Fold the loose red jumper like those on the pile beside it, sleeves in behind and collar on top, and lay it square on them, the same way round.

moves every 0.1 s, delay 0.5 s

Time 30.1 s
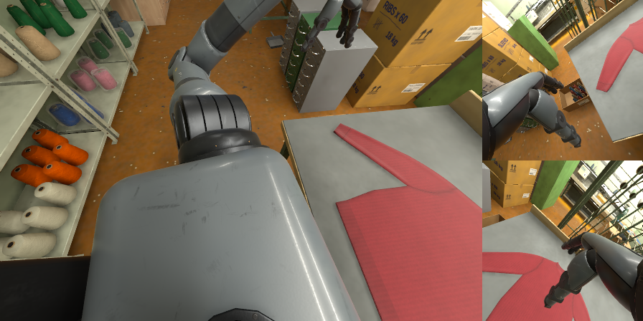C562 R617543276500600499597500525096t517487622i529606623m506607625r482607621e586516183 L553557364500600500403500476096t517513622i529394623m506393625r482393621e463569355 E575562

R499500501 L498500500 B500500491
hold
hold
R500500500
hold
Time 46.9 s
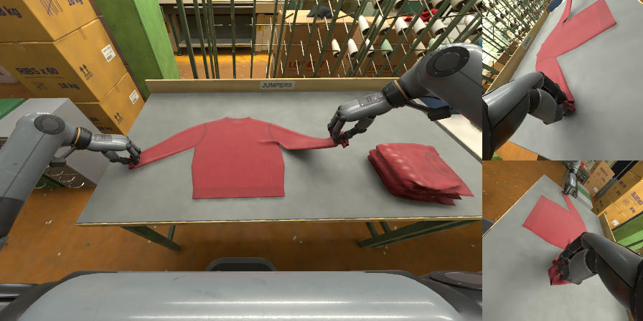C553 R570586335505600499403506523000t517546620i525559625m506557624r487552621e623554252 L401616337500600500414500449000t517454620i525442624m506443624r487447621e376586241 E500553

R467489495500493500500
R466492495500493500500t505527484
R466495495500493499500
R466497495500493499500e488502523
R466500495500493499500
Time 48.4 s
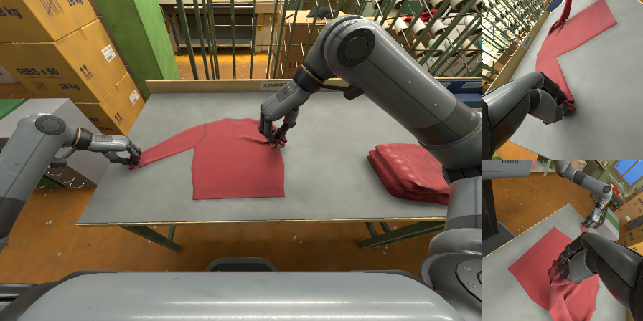C553 R519580327512599501402512483000t517547620i525559625m506556624r487551621e604562289 L401617337500600500414500449000t517454620i525442624m506443624r487447621e376586241 E500553

R482520497500494500500
R484520497501494499500
R486520498501495499500
R487520498500495500500
R489519498500495500500
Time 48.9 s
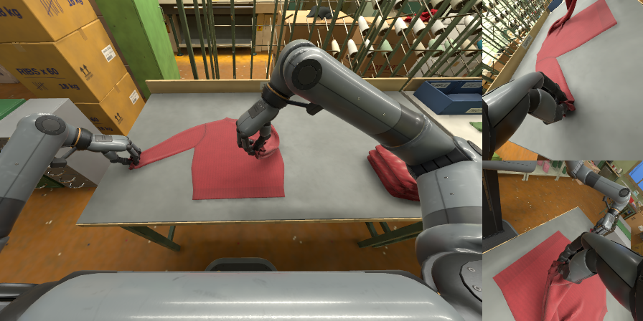C553 R506589325514599503405514471000t517547620i525559625m506556624r487551621e596567295 L401617337500600500414500449000t517454620i525442624m506443624r487447621e376586241 E500553

R491518499501495499500
R493517499501496499500
R494516499500496500500
R495515499500496500500
R496514499501497499500
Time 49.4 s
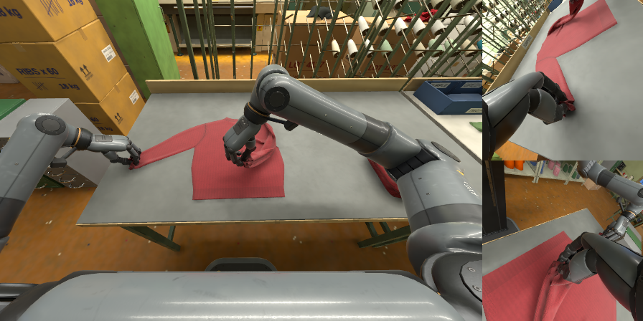C553 R498600324515599505409515461000t517547620i525559625m506556624r487551621e590571298 L401617337500600500414500449000t517454620i525442624m506443624r487447621e376586241 E500553

R496512499501497499500
R497510499
R499506500500499500500
hold
hold
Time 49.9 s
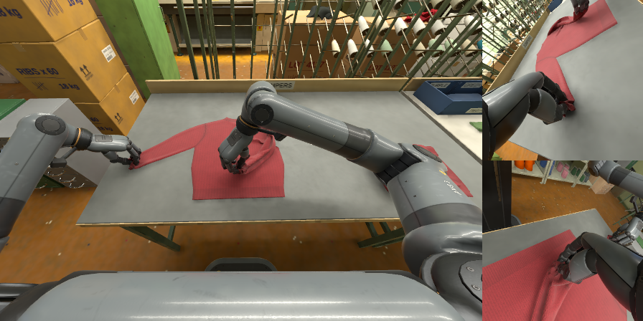C553 R495609323516598507412517455000t517547620i525559625m506556624r487551621e587575299 L401617337500600500414500449000t517454620i525442624m506443624r487447621e376586241 E500553

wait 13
R499500500
hold
R498500499t503519490i498481492m500492496r500502500
R497500498t501502499i499492497m500498498r500505500
R496500497t500487503i500502499m500505500r499508500
R495500497i500500499m500503500
R495500497t499481504i501507500m500509501r499509500
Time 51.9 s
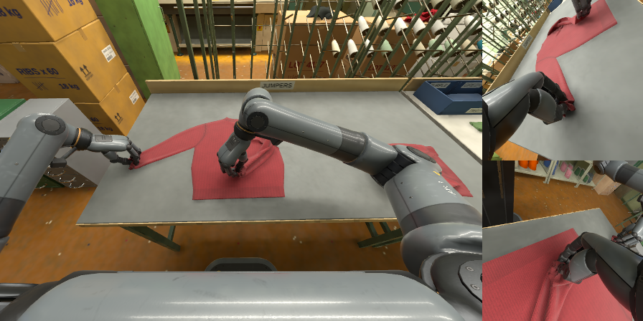C553 R495612323516598508414518453000t517547620i525559625m506556624r487551621e586576299 L401617337500600500414500449000t517454620i525442624m506443624r487447621e376586241 E500553

R495500497t499491502i500504501m500503501r500504500
R495500497t500492500i501507500m500507500r499508500
R495500497t500500499i500501500m500501499r500503500
R495500497t500495500i501506500m500506500r499507500
R495500497t500499500i500502500m500502500r500502500
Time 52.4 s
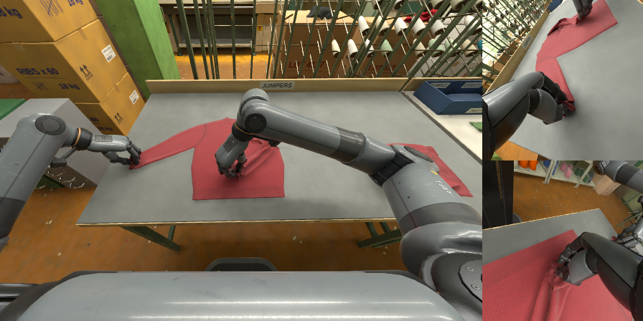C553 R493612322516598508414518453007t517536623i525559624m506560624r486559621e585576299 L401617337500600500414500449000t517454620i525442624m506443624r487447621e376586241 E500553

R495497498t500493500i501507500m500507500r499507500
R495493498500501501500t500498500i500502500m500502500r500501500
R494488498499501501500t500493500i501506500m500506500r499506500
R494485498499501501500t500498500i500502500m500502500r500502500
R495483499499502502500t500494500i501506500m500506500r499506500
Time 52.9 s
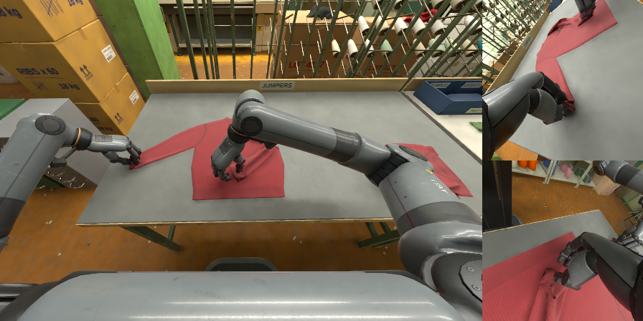C553 R490612320516598508414518453024t517527624i525567625m506567625r486568621e583576300 L401617337500600500414500449000t517454620i525442624m506443624r487447621e376586241 E500553

R497483499499503502500
R501483502499503502500
R506483505499504502500i500501500
R512482510499506502500
R516481514499507502500
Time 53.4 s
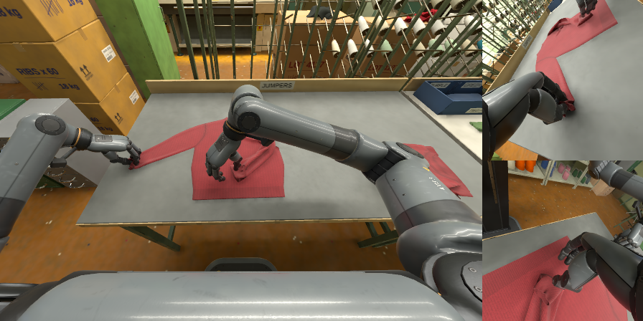C553 R487606319514599507412516454036t517521624i526573625m506573625r485573621e581575302 L401617337500600500414500449000t517454620i525442624m506443624r487447621e376586241 E500553

R521481517499508502500e517491494
R524482519498508502500e518490493
R526484521499508502500
R528486522499508502500
R528490522499508502500
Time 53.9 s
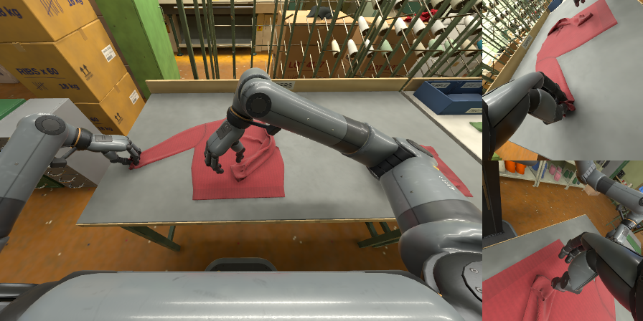C553 R490596322511599504408512462044t517517624i526577625m506577625r485577621e586572301 L401617337500600500414500449000t517454620i525442624m506443624r487447621e376586241 E500553

R528494521499508502500
R530497521500507501500
R533499521500506501500
R536500523500506501500
R540500525500507501500
